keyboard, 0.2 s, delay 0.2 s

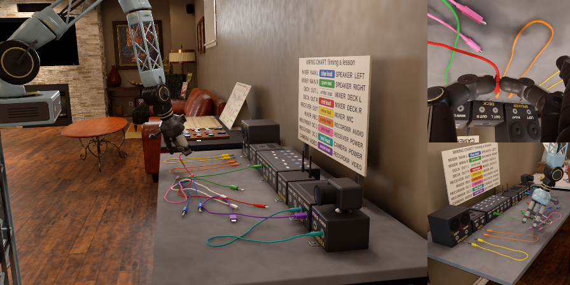R -132 371 1613, 34 90 27, -45 -10 89, 4, tips 0 -16 158, 30 93 177, 0 11 161, -30 103 174. Camera 469, -1 20 98, 100 3 0

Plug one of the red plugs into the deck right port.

> d42 f2 w14 e3 x4
